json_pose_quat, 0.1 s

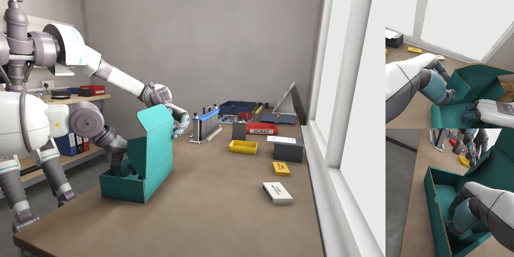R 672 34 23, 1 1 -100, 34 94 1, 17, tips 22 32 153, 23 85 154, 8 54 91. L 711 184 141, 26 -78 -56, -95 -32 0, 5, tips 23 -40 151, 26 -76 153, 9 -56 79. Base. Camera 1187 -388 364, -53 81 -26, 83 55 0
{"right": {"position": [0.672, 0.034, 0.023], "rotation": [0.004, 0.171, 0.985, 0.003], "gripper": 0.017, "thumb": [0.022, 0.032, 0.153], "index": [0.023, 0.085, 0.154], "middle": [0.008, 0.054, 0.091]}, "left": {"position": [0.711, 0.184, 0.141], "rotation": [0.273, 0.718, -0.516, 0.379], "gripper": 0.005, "thumb": [0.023, -0.040, 0.151], "index": [0.026, -0.076, 0.153], "middle": [0.009, -0.056, 0.079]}, "base": [0.000, 0.000, 0.000]}

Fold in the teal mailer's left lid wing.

{"right": {"position": [0.669, 0.032, 0.005], "rotation": [0.000, 0.170, 0.986, -0.001], "gripper": 0.021, "thumb": [0.022, 0.030, 0.153], "index": [0.023, 0.087, 0.155]}, "left": {"position": [0.695, 0.213, 0.139], "rotation": [0.273, 0.721, -0.516, 0.373], "gripper": 0.003, "thumb": [0.023, -0.041, 0.151], "index": [0.026, -0.074, 0.153], "middle": [0.009, -0.055, 0.079]}}
